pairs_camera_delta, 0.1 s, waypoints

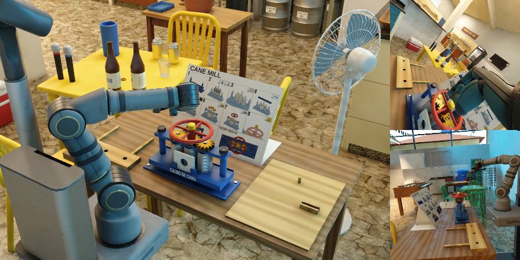R -70 -52 1390, -13 63 76, -11 -77 62, 0, tips 17 37 67, 15 40 105, 5 36 63. Base. Camera 985, 0 -85 -52

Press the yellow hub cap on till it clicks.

position x=-1 y=+0 z=+0 rotation rx=-0.4 ry=+0.6 rz=+0.0 thumb thumb_x=+0 thumb_y=+0 thumb_z=+0 index index_x=+0 index_y=+1 index_z=+0 middle middle_x=+0 middle_y=+0 middle_z=+0 | base forward=+0 left=+0 turn_left=+0.0
